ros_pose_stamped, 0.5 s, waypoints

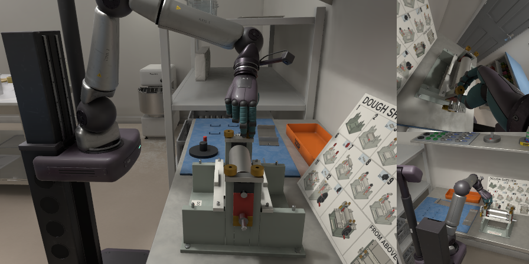R 509 -139 186, 0 0 -100, -15 -99 0, 13, tips 10 32 123, 24 61 124, 6 60 124, -10 42 57, -22 41 52. Base. Camera 450 -843 439, -9 94 -34, 100 8 -2
pose: {position: {x: 0.5093, y: -0.1392, z: 0.1860}, orientation: {x: -0.997, y: 0.077, z: -0.001, w: 0.001}}
gripper: {position: 0.0134}
thumb: {thumb_x: 0.0098, thumb_y: 0.0322, thumb_z: 0.1234}
index: {index_x: 0.0244, index_y: 0.0609, index_z: 0.1244}
middle: {middle_x: 0.0059, middle_y: 0.0603, middle_z: 0.1237}
ring: {ring_x: -0.0098, ring_y: 0.0416, ring_z: 0.0568}
little: {little_x: -0.0217, little_y: 0.0412, little_z: 0.0516}
base: {forward: 0.0000, left: 0.0000, turn_left: 0.000}

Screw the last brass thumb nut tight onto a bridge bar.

pose: {position: {x: 0.5106, y: -0.1392, z: 0.1872}, orientation: {x: -0.956, y: 0.294, z: 0.001, w: 0.000}}
gripper: {position: 0.0000}
thumb: {thumb_x: 0.0273, thumb_y: 0.0600, thumb_z: 0.1116}
index: {index_x: 0.0216, index_y: 0.0471, index_z: 0.1195}
middle: {middle_x: 0.0053, middle_y: 0.0507, middle_z: 0.1195}
ring: {ring_x: -0.0106, ring_y: 0.0423, ring_z: 0.0561}
little: {little_x: -0.0213, little_y: 0.0409, little_z: 0.0517}
